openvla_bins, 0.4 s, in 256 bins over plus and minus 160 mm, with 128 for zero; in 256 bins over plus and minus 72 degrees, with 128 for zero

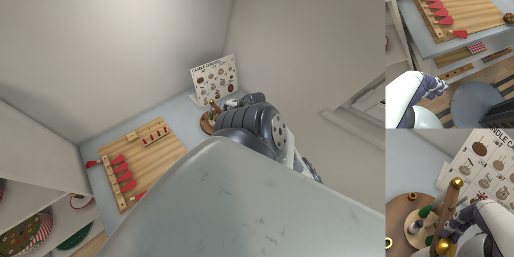R 212 -81 777, 0 58 82, -41 -74 53, 21, tips 14 29 124, 24 64 126, 7 65 125, -10 40 59, -21 40 54. L -262 542 249, 68 42 61, 41 47 -78, 96, tips 15 12 123, 21 -106 124, 4 -106 125, -13 -107 122, -28 -104 102. Base. Head -58 55. Camera 1522, 0 -57 -82

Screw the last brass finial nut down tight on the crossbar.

128 128 128 128 175 195 18 129 128 128 128 128 128 128 128 128 127 129 127 128 129 127 128 128 128 128 128 128 255 128 128 128 128 128 128 128 128 128 128 128 128 128 128 128 128 128 128 128 128
